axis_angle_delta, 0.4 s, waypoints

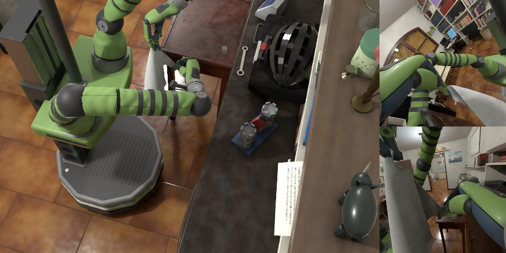R 449 -53 1331, -64 36 -68, 17 93 34, 0, tips 16 44 145, 14 53 145, 6 33 70. L 403 -97 1492, 0 -36 -93, 73 63 -25, 0, tips 16 -32 147, 15 -43 145, 7 -36 67. Camera 739 -908 2548, -13 47 -88, 96 28 1

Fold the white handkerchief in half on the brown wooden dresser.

right position: 0.0 0.0 0.0; rotation: 0.07 0.37 -0.93 0.4; thumb: 0.2 3.1 -0.8; index: 0.6 -3.3 -1.8; middle: 0.1 0.0 -0.3
left position: 0.0 0.0 0.0; thumb: 0.1 -3.1 -0.5; index: 0.7 3.2 -2.0; middle: 0.0 0.0 -0.1
